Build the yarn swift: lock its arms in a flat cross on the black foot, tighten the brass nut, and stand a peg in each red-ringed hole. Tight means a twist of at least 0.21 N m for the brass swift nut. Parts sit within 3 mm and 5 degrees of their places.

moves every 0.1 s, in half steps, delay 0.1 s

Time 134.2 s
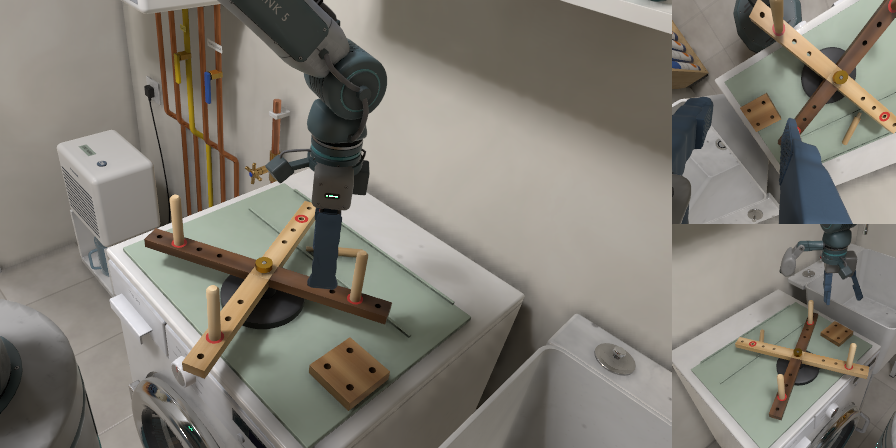C537 R508625399500600500502500600080e440504363

hold
R497498504
R501498515
R505498531501500502500
R512500555503500505500
R519504578504500507460
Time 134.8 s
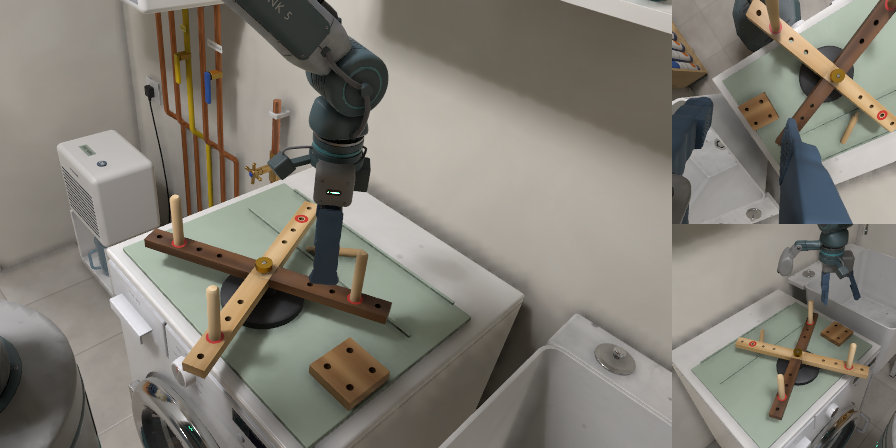C537 R509625402500600501502499600080e441505365

R524512599506500511460
R528518610508500514460
R528528615509498516461
R527536613510498518500
R524546608510498518500
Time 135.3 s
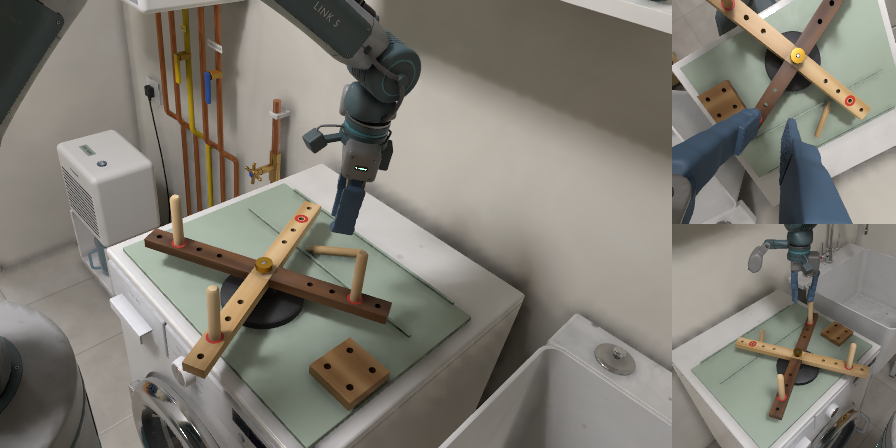C537 R516630427489599505502495600027e454517378

R525556600511500517500
R521570593511500517500
R521580584511500517500
R517588570510500515500
R513590554508500511500
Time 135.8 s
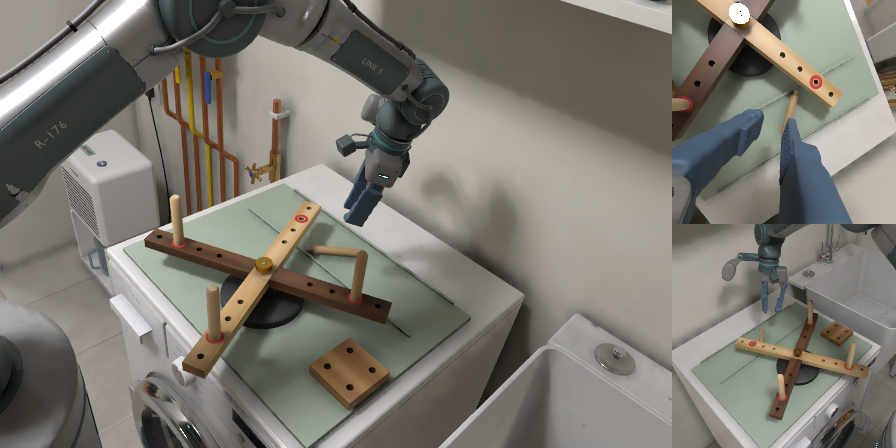C537 R522646452473596512503489599027e470542394

R506580533507500508500
R500564516
R497544504
R498530501
R499514498502500499500
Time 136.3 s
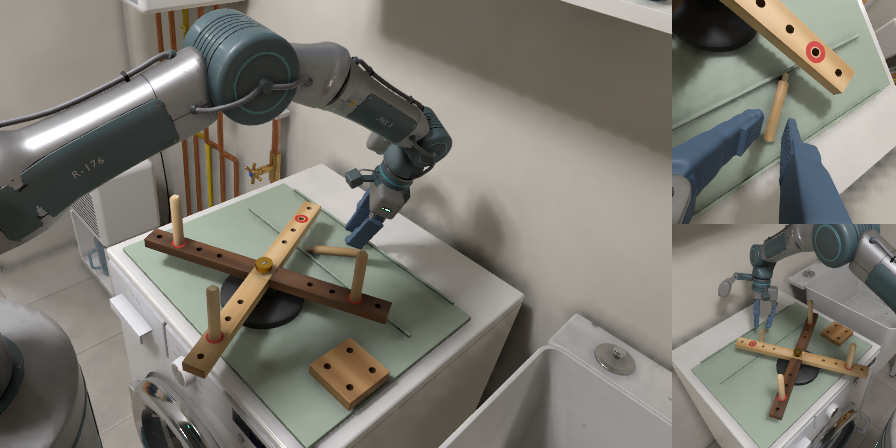C537 R524665461466593515504485599027e477560400

R499504498
hold
hold
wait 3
R494506501500498500500
R490516503
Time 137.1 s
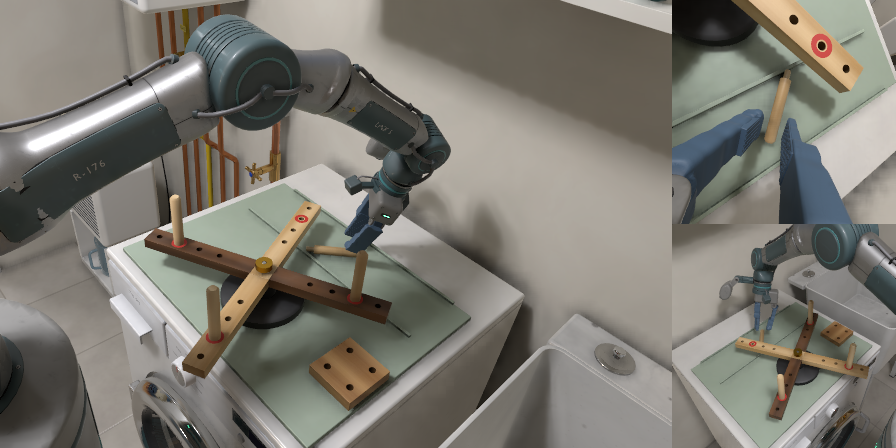C537 R524667461467593516504484599027e478562400

R487524505500498500500
R487524505500498500500
R488522504
R490520503
R492510502
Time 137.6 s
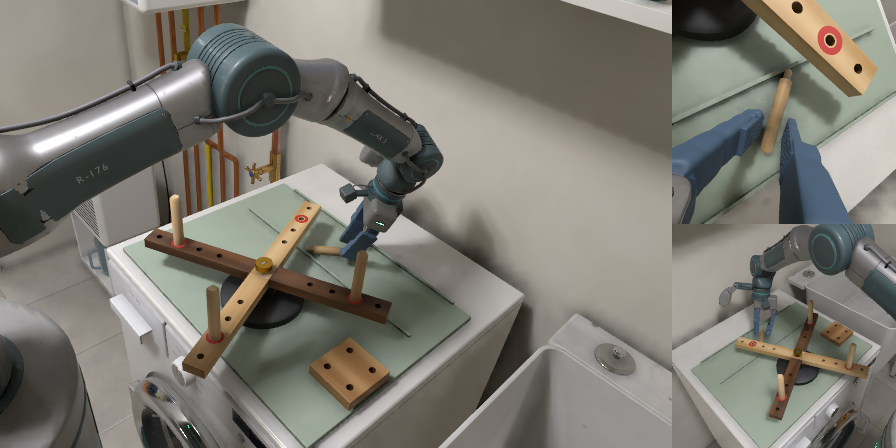C537 R522673462466593515502485599027e478565402

hold
hold
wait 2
R497500499
R497504499
R497506499
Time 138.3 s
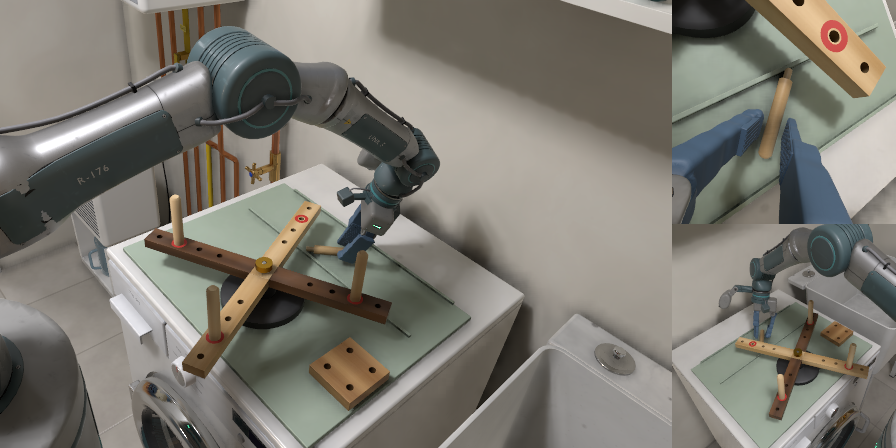C537 R521675462466593515502484599027e478566402

R497504499
R497504499
R498504501
R497496499
hold
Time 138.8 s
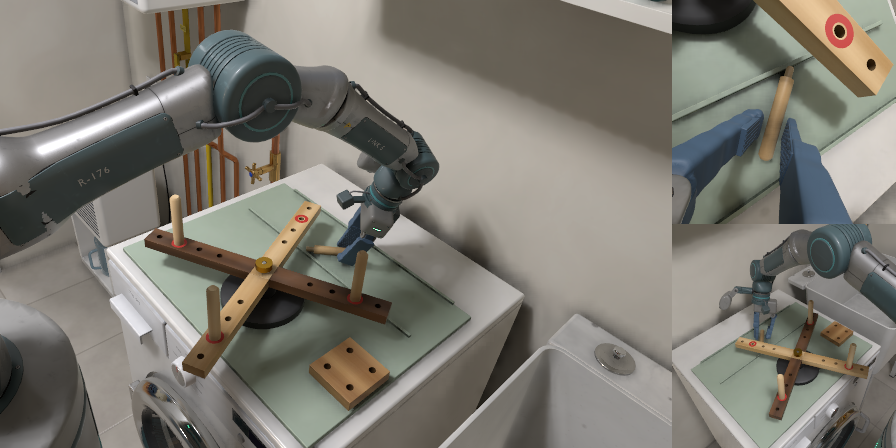C537 R521676462466593515502484599027e478567402

hold
hold
hold
hold
R497498499500500500473
hold
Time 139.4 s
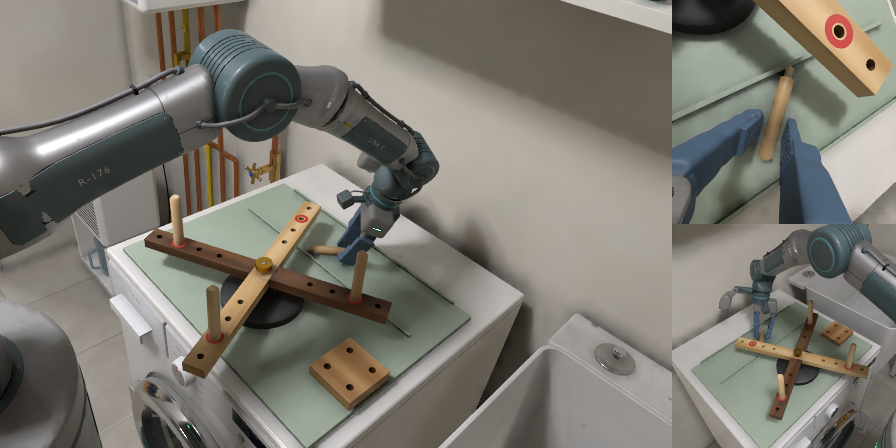C537 R521676462466593515502484599027e478567402

hold
hold
hold
hold
R500488500
R506478499
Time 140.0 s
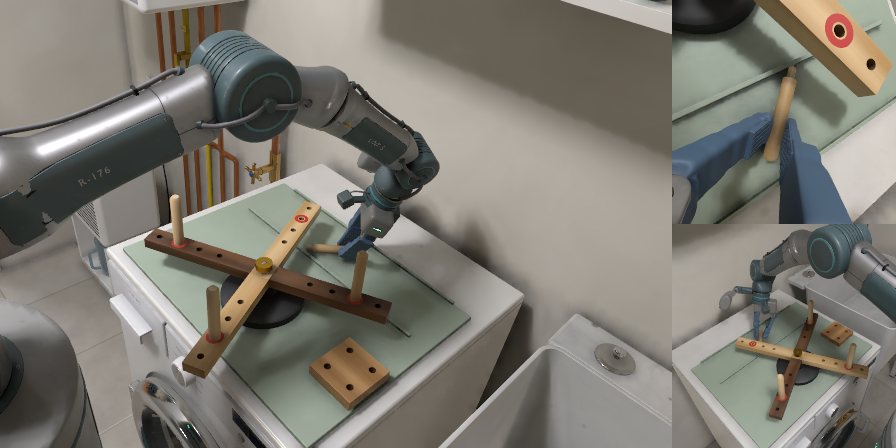C537 R521676462466593515502484599015e478567402

R512466498
R514462497
R513464500
R511470499
R504482500
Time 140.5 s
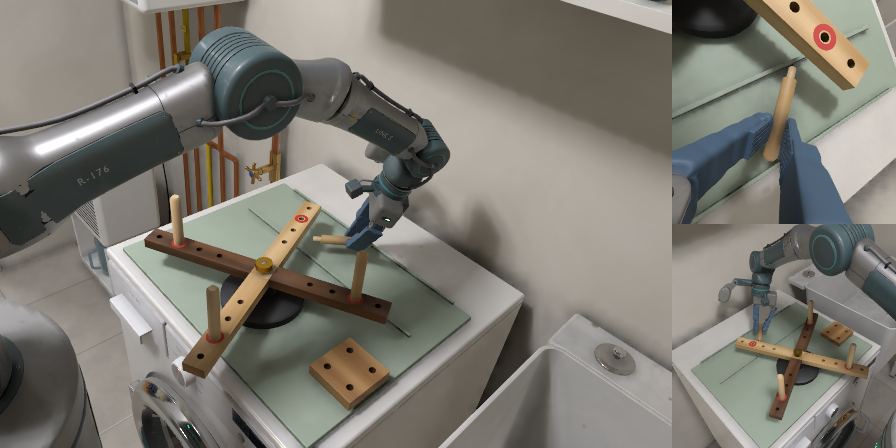C537 R525669462466593515502484599015e479565401

hold
hold
hold
hold
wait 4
R496482497499502489500
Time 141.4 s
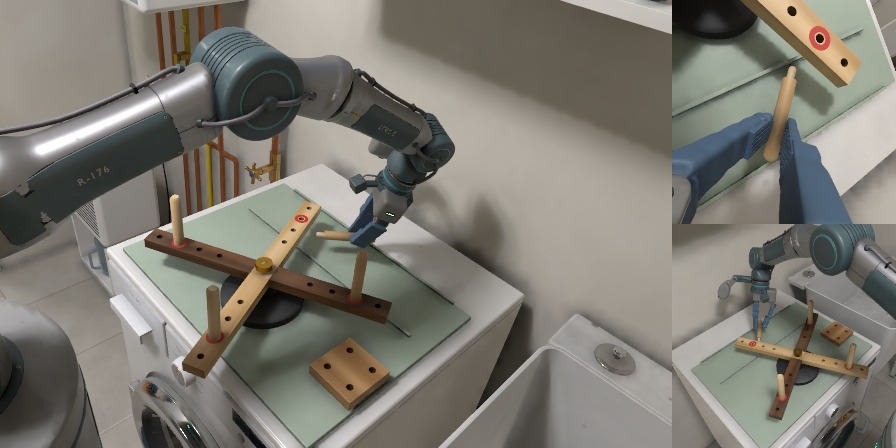C537 R526668462466593515502485599015e479565401

R495466496497504481500
R494450497494506472500
R493450495491508466500
R491448496492508464500
R487450498492508464500
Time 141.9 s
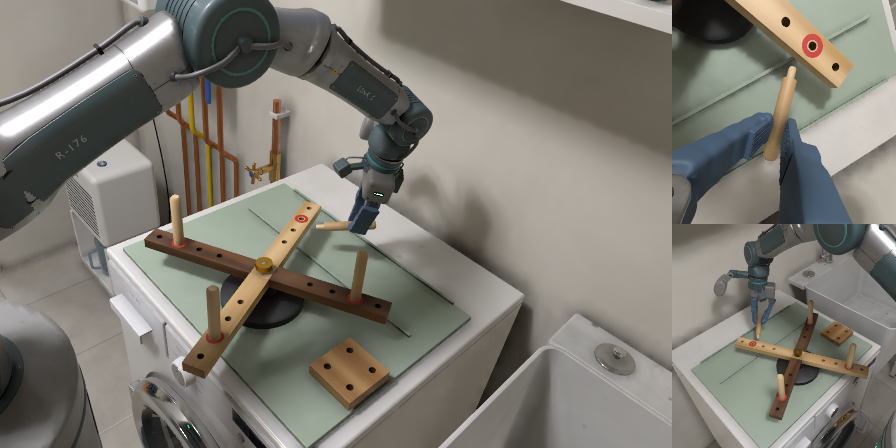C537 R525659461487598512504488599015e471550400

R486452499492508464500
R484456500492508464500
R481458499492508464500
R479462500492508464500
R478464501492508464500
